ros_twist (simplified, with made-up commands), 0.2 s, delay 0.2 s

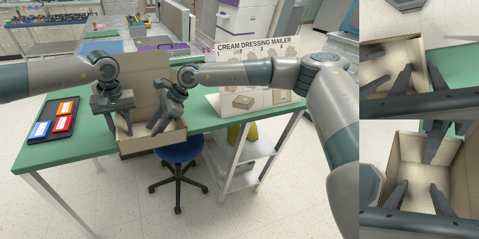R 615 -70 19, 3 56 -83, 100 -5 0, 59. L 629 29 30, 0 0 -100, 2 100 0, 43. Base. Camera 134 -28 487, 72 -23 -65, -31 -95 0

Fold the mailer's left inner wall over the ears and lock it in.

right_twist: {linear: {x: -0.001, y: 0.002, z: 0.001}, angular: {x: 0.00, y: 0.00, z: 0.00}}
right_gripper: {position: 0.059}
left_twist: {linear: {x: 0.000, y: 0.030, z: 0.000}, angular: {x: -0.02, y: 0.01, z: 0.00}}
left_gripper: {position: 0.015}
cmd_vel: {linear: {x: 0.000, y: 0.000}, angular: {z: 0.00}}
